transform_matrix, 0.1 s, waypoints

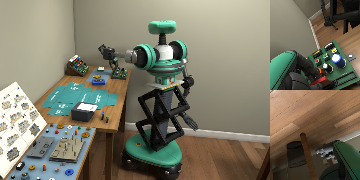R -200 -287 452, -95 32 -1, -20 -63 -75, 96, tips 15 -12 123, 21 106 124, 4 106 125, -13 107 122, -28 104 102. L 542 119 879, -4 -3 -100, 63 78 -5, 4, tips 15 -37 124, 24 -55 126, 6 -57 125, -10 -43 56, -22 -42 51. Base. Camera -1057 1303 1546, 67 -62 -41, -66 -75 7
right matrix: 0.244 -0.202 -0.948 -0.200 0.711 -0.628 0.317 -0.287 -0.660 -0.751 -0.009 0.452; gripper: 0.096; thumb: 0.015 -0.012 0.123; index: 0.021 0.106 0.124; middle: 0.004 0.106 0.125; ring: -0.013 0.107 0.122; little: -0.028 0.104 0.102
left matrix: -0.776 0.629 -0.045 0.542 0.630 0.776 -0.028 0.119 0.017 -0.050 -0.999 0.879; gripper: 0.004; thumb: 0.015 -0.037 0.124; index: 0.024 -0.055 0.126; middle: 0.006 -0.057 0.125; ring: -0.010 -0.043 0.056; little: -0.022 -0.042 0.051
base: 0.000 0.000 0.000

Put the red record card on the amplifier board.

left matrix: -0.776 0.629 -0.045 0.542 0.630 0.776 -0.028 0.119 0.017 -0.050 -0.999 0.874; gripper: 0.000; thumb: 0.016 -0.048 0.121; index: 0.023 -0.048 0.123; middle: 0.005 -0.052 0.123; little: -0.021 -0.040 0.052
